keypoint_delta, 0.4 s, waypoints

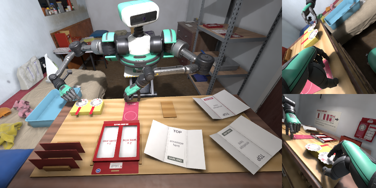R -410 495 620, 63 76 -17, 41 -50 -76, 19, tips 15 23 124, 15 71 126, 6 43 74, -10 41 66, -21 39 60. L -81 519 623, -1 100 1, 100 1 0, 42, tips 17 -7 124, 15 -85 125, 6 -44 75, -10 -40 66, -21 -39 60. Base. Camera 542, -3 60 80, 100 5 0

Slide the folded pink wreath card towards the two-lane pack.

R500500500498503503502498496t500500500i500501500m500500500l500500500 L501501492495501499504500499t496499501i500500500m500500499r500500500l500500499 B500500500
